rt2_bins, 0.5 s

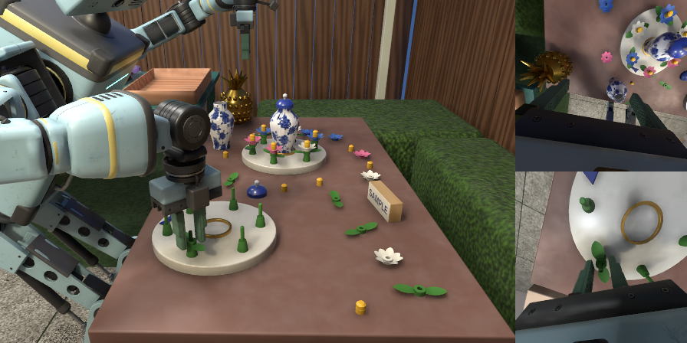R 401 -383 55, 0 0 -100, 76 65 0, 27. L 481 304 274, 0 0 -100, 0 -100 0, 110. Base. Camera 526 -1016 461, -1 92 -40, 100 1 -1

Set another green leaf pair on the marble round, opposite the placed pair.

0 127 136 157 128 128 126 192 128 128 128 128 128 128 0 128 128 128
